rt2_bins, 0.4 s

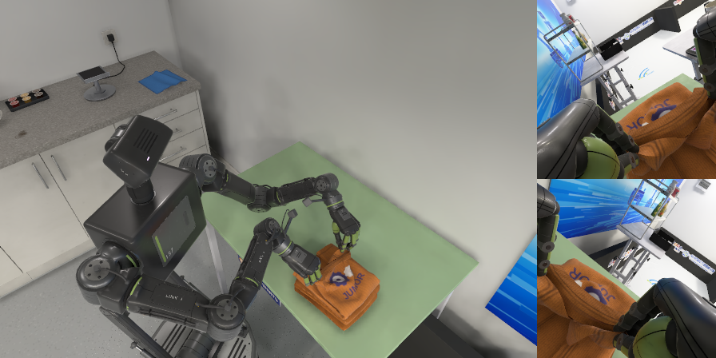R 468 159 949, 24 11 -96, 95 -21 21, 0, tips 16 38 124, 21 50 126, 4 48 124, -13 47 122, -27 49 109. L 519 296 950, 11 -26 -96, -86 46 -22, 0, tips 16 -41 124, 21 -52 126, 3 -51 124, -13 -47 122, -28 -49 109. Base. Camera 658 -483 1986, -34 65 -68, 91 42 -4

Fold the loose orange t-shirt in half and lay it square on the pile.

0 126 129 125 125 119 128 255 128 128 128 128 128 128 128 128 128 128 128 128 128 128 128 127 129 125 126 120 128 255 128 128 128 128 128 128 128 128 128 128 128 128 128 128 128 128 128 128
